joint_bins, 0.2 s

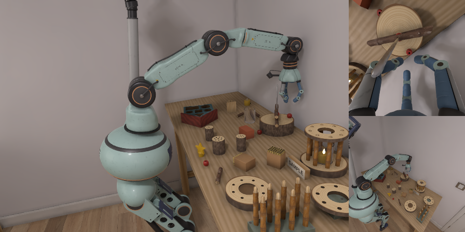R joints -4 50 47 0 74 -21, 651 44 160, 0 0 -100, 91 42 0, 31, tips 0 -17 146, 23 14 146, -23 13 147. Torso joints 261. Base. Camera 82 -1090 584, 1 94 -35, 99 -6 -12

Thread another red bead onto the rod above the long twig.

128 130 130 128 123 128 55 128 128 128 128 128 128 128 128 128 128 128 128 128
